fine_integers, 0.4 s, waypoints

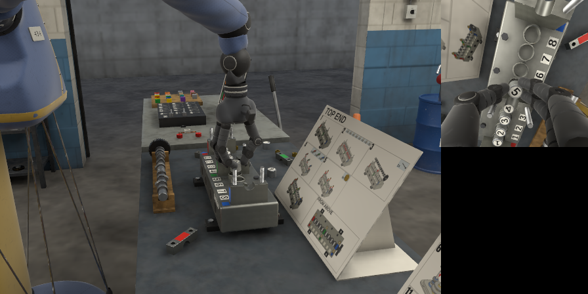R 714 -333 139, 1 0 -100, -96 -28 -1, 18, tips 0 -21 176, 15 16 176, -15 23 179. Base. Camera 561 -1335 513, 10 94 -31, 99 -11 -2
71408,-33269,13860,-25076,18751,-104,1812,0,-2115,17577,1517,1558,17634,-1517,2336,17891,0,0,0

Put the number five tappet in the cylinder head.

71364,-33236,12962,-25074,18747,-113,362,0,-1249,17282,1517,1461,17543,-1517,1188,17553,5,3,0
